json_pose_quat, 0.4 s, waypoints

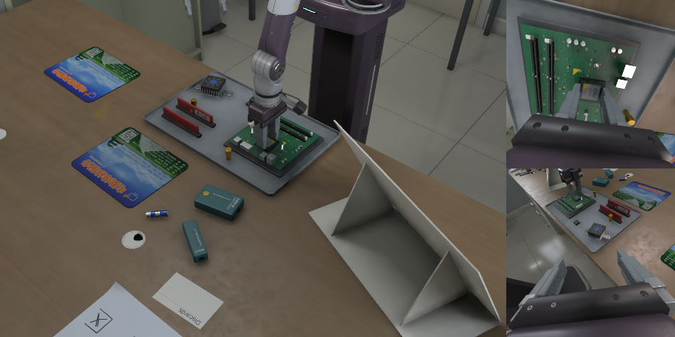R 275 -222 157, 40 70 -59, 88 -48 2, 94. L 463 216 40, 0 0 -100, 100 9 0, 38. Base. Camera 1269 980 1002, -51 -51 -69, -71 70 0
{"right": {"position": [0.275, -0.222, 0.157], "rotation": [0.224, -0.764, -0.458, -0.395], "gripper": 0.094}, "left": {"position": [0.463, 0.216, 0.040], "rotation": [0.002, -0.675, -0.737, -0.001], "gripper": 0.038}, "base": [0.000, 0.000, 0.000]}

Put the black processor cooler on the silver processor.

{"right": {"position": [0.275, -0.221, 0.157], "rotation": [0.223, -0.764, -0.458, -0.395]}, "left": {"position": [0.455, 0.198, 0.070], "rotation": [-0.012, -0.571, -0.821, 0.028], "gripper": 0.043}}
